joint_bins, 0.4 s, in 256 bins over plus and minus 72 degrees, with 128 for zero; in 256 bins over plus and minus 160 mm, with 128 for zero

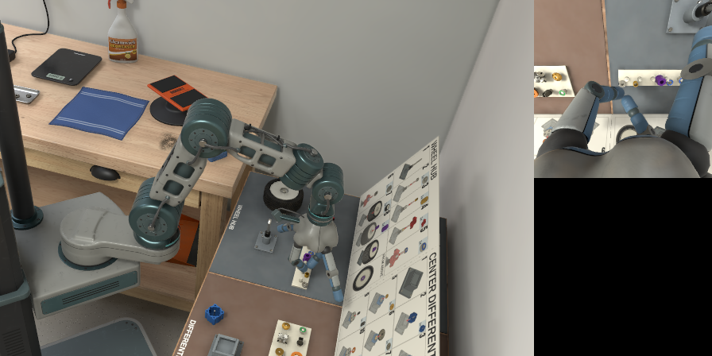R joints 36 -2 15 103 0 63 -36, 499 -309 79, 0 0 -100, 100 2 0, 0, tips 0 -10 156, 123 0 139, 0 9 155, -123 0 139. Torso joints 536. Base. Camera -200 -1043 1143, 46 63 -63, 86 -50 12

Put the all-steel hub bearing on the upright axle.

128 128 129 130 128 125 128 13 128 128 128 128 128 128 128 128 128 128 128 128 128 128 128 128
